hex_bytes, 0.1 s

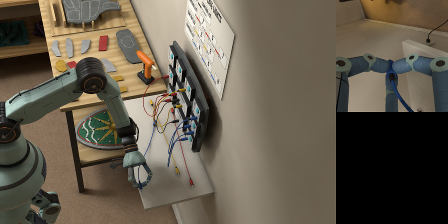R -28 1561 995, 28 51 -81, 50 64 58, 8, tips 0 -13 132, 9 4 130, -11 6 132. Base. Camera 2425, 4 74 67, 100 -5 0

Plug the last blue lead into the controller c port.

7B776F71D8288A997CFFF8008127F37ED7FD7ED81B7F47E5800800800
